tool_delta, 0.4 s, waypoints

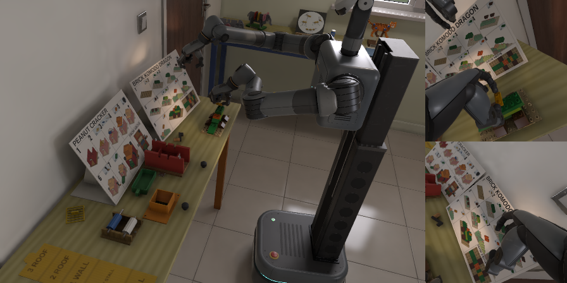R -54 725 1564, 0 100 0, -99 0 -17, 29, tips 18 15 108, 27 77 109, 6 44 75, -13 40 67. L 91 881 1511, 1 100 4, 98 0 -21, 14, tips 17 -25 108, 26 -66 109, 6 -45 64, -13 -42 57. Camera 977, 4 59 81, 100 -7 0

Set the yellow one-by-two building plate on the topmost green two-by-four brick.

R500500500500500500501t500500500i500500500m500500500r500500500 L505502514501500491486t501494498i499507497m500500500r500501500
